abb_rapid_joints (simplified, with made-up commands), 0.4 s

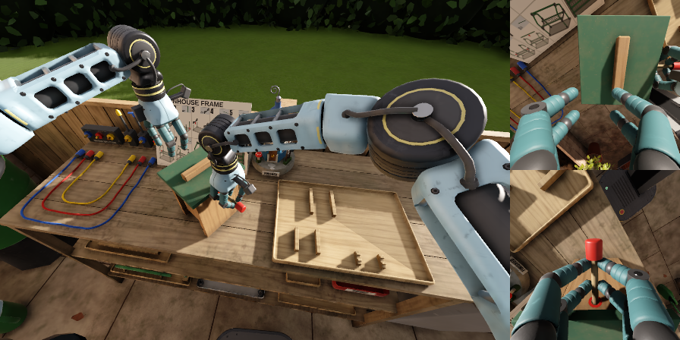R joints 109 -10 -119 72 -59 67 109, 448 99 190, 0 0 -100, -78 62 0, 5, tips 18 -11 130, 19 10 131, -19 10 131, -19 -10 131. L joints 101 48 -87 87 -84 101 -88, 523 259 319, 1 2 -100, -61 -79 -2, 45, tips 19 30 131, 19 -31 131, -19 -31 131, -19 30 131. Torso joints 813. Base. Head 4 47. Camera 134 8 652, 68 5 -73, 7 -100 0
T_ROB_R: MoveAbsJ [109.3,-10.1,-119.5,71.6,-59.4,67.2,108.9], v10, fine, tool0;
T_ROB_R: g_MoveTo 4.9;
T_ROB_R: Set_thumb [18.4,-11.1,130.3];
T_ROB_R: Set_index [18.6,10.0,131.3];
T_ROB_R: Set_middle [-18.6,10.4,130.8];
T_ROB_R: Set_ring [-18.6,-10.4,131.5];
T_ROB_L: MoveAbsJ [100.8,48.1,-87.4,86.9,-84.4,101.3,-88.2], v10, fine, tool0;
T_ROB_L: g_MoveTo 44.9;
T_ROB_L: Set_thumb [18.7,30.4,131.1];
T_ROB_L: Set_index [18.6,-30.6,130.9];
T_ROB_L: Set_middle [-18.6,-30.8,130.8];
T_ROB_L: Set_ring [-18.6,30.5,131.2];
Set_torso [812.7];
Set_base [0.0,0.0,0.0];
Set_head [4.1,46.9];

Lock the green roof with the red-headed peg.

T_ROB_R: MoveAbsJ [109.4,-10.1,-119.5,71.7,-59.5,67.1,108.9], v10, fine, tool0;
T_ROB_R: g_MoveTo 7.3;
T_ROB_R: Set_thumb [18.4,-13.2,130.3];
T_ROB_R: Set_index [18.6,12.1,131.3];
T_ROB_R: Set_middle [-18.6,12.6,130.8];
T_ROB_R: Set_ring [-18.6,-12.5,131.5];
T_ROB_L: g_MoveTo 45.2;
T_ROB_L: Set_thumb [18.7,30.9,130.5];
T_ROB_L: Set_index [18.6,-31.5,130.8];
T_ROB_L: Set_middle [-18.6,-31.4,130.7];
T_ROB_L: Set_ring [-18.6,30.9,130.6];
